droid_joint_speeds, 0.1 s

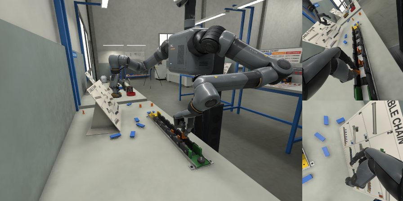R joints 29 54 -34 122 61 -101 24, 453 -206 189, -47 -30 -83, 71 43 -56, 25, tips 17 17 123, 26 75 125, 6 44 75, -13 41 66. L joints -50 42 13 140 76 -68 -68, 250 303 81, 5 0 -100, -34 94 -1, 0, tips 16 -36 123, 24 -51 125, 6 -45 66, -13 -42 58. Torso joints 789. Base. Camera 578 838 410, -30 -91 -27, -95 32 -3

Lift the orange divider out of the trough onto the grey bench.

[0.01, -0.01, -0.01, -0.02, 0.00, 0.00, 0.00, 0.74, 0.000, 0.000, 0.000, 0.000, 0.000, 0.000, 0.000, 0.000, 0.000, 0.000, 0.000, 0.000, 0.23, 0.09, -0.12, -0.05, -0.03, -0.05, 0.12, 1.00, 0.000, 0.000, 0.000, 0.000, 0.000, 0.000, 0.000, 0.000, 0.000, 0.000, 0.000, 0.000, 0.000, 0.000, 0.000, 0.00]
